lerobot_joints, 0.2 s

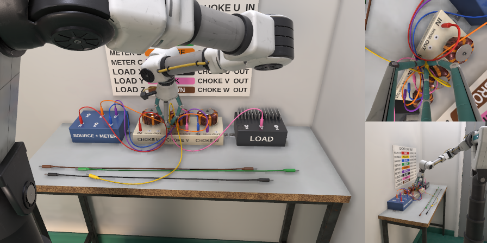R joints 51 65 -81 112 50 -64 67, 543 -349 80, 27 -2 -96, 94 -21 27, 5, tips 0 -10 198, 7 5 199, -7 5 199. Torso joints 542. Base. Camera -383 -293 616, 86 -10 -50, -14 -99 -3
{"j1.pos": 51.4, "j2.pos": 65.1, "j3.pos": -80.7, "j4.pos": 112.2, "j5.pos": 50.4, "j6.pos": -63.8, "j7.pos": 67.1, "grip.pos": 3, "thumb_x.pos": 0.0, "thumb_y.pos": -10.1, "thumb_z.pos": 197.9, "index_x.pos": 7.0, "index_y.pos": 5.2, "index_z.pos": 198.8, "middle_x.pos": -6.6, "middle_y.pos": 5.1, "middle_z.pos": 199.5, "t1.pos": 542.1, "forward.pos": 0.0, "left.pos": 0.0, "turn_left.pos": 0.0}

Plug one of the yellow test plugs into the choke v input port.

{"j1.pos": 51.3, "j2.pos": 64.9, "j3.pos": -80.8, "j4.pos": 111.9, "j5.pos": 50.5, "j6.pos": -63.7, "j7.pos": 67.0, "grip.pos": 6, "thumb_x.pos": 0.0, "thumb_y.pos": 4.2, "thumb_z.pos": 193.2, "index_x.pos": -12.8, "index_y.pos": -7.8, "index_z.pos": 189.1, "middle_x.pos": 13.7, "middle_y.pos": -8.1, "middle_z.pos": 189.9, "t1.pos": 541.8, "forward.pos": 0.0, "left.pos": 0.0, "turn_left.pos": 0.0}
